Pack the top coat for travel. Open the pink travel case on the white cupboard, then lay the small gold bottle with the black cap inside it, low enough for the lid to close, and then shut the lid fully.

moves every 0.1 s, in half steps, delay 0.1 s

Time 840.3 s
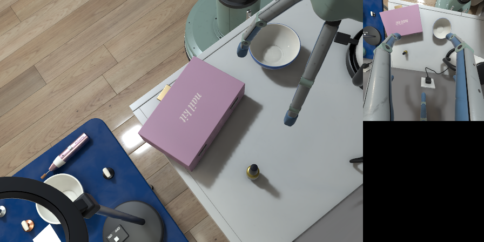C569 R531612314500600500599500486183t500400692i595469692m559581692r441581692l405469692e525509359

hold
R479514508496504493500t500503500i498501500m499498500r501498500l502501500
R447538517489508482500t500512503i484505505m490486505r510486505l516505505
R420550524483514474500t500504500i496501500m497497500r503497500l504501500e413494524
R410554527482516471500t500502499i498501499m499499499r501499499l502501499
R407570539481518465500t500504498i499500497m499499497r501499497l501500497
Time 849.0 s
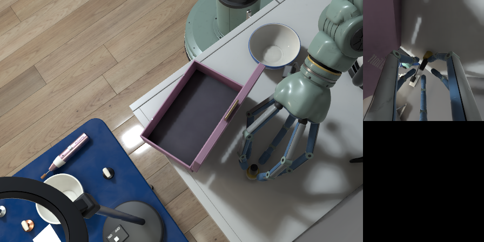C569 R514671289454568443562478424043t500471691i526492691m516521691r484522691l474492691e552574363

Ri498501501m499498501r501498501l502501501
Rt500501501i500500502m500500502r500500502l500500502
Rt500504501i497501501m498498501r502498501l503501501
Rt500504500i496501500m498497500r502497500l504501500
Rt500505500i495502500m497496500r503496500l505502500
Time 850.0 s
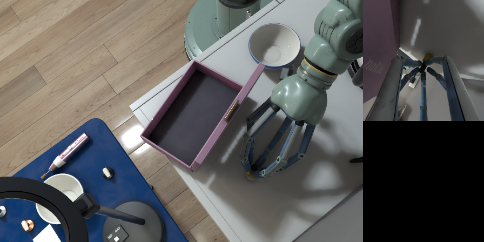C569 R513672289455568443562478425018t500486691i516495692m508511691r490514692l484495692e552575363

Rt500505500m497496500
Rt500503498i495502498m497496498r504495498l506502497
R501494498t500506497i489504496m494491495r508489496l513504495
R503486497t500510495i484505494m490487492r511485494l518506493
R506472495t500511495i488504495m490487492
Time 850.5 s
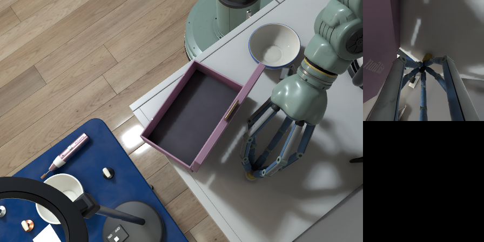C569 R513672289455568443562478425013t500488691i512496690m507509691r491512691l485495691e552574363

R510460495t500511495m490487493r509488495l515505494
R511454493i490503496
R509456492500500500500
R504472495l515505494
Rm490487493
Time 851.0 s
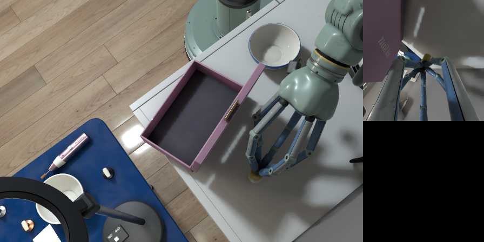C569 R516662287455568442562477425012t500489691i511496690m506508691r491512691l486495691e552564362

hold
R502500501
hold
hold
Rm489487492l514506494
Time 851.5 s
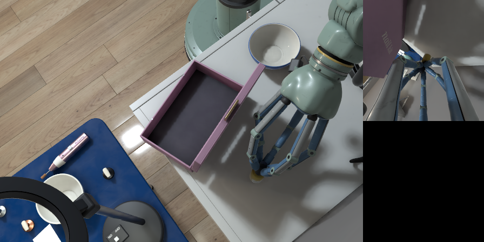C569 R516661287455568442562478425012t500489691i511496690m506508691r491512691l486495691e552564362

Rm489487492l514506494
Rm489488492l514506494
Rm489488492r508487494l514506494
Rm489488493r508487495l514506495
Ri491503496m489488493r508487494l514506494
R502484499498506493500m489488493r508487494l514506494
R504456495491514483500m489488493r508487494l514506494
R499436496489520476500m489488493r508487495l514506495
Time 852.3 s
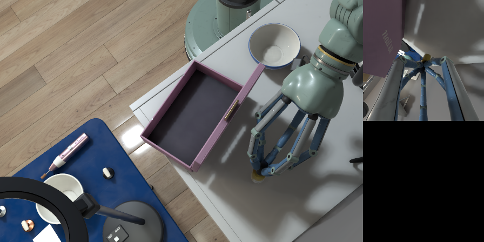C569 R517657286456569442557471423012t500489691i511496690m506508691r492512691l486495691e551559362

R493434502489522474500m489488493r508487495l514506495e474436515
R486434504487524473500i491503497m489488493r508487495l514506495
R482436511487526475500m489488493r508487494l514506495
R477442514489526474500m488488493r508487494l514506495
R473446515489524474500m488488493r508487494l514506494e438440512
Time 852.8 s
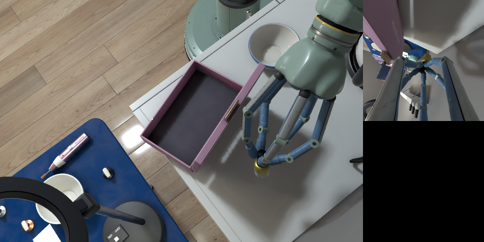C569 R514640288462573443530451418012t500489691i511496690m506508691r492512691l486495691e541542367

R468448517489524474500m488488493r508487494l514506494e426442509
R463452520491526474500m488488493r508487494l514506494e422444510
R464458522491526474500m488488493r508487494l514506494e419448511
R459462525491526474500m488488492r508487493l514506494e417454510
R454470528492526472500m488488492r508487493l514506494e414462514
